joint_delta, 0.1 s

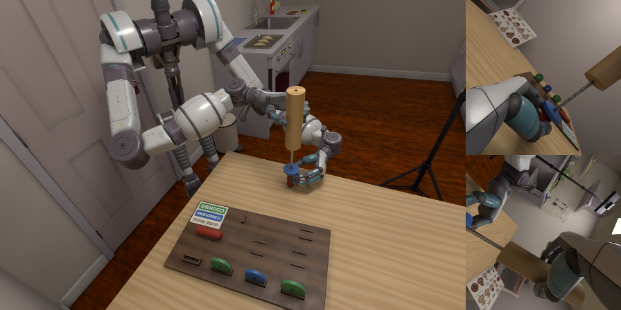R joints 66 22 -76 116 -21 -66 -13, 699 124 326, 96 -27 -4, 27 96 3, 47, tips 22 24 153, 34 91 154, 9 92 154. L joints 35 19 -7 65 105 -76 -4, 702 137 69, -37 -92 -11, -93 37 0, 23, tips 23 -37 153, 29 -80 155, 7 -80 155. Torso joints 553. Base. Camera 1195 -381 773, -68 36 -64, 55 83 -11

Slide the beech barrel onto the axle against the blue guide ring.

R472501485478455522524485t501529493i498486497m499487496 L500501500501499500502485t504464486i500524491m500513495 B500500500
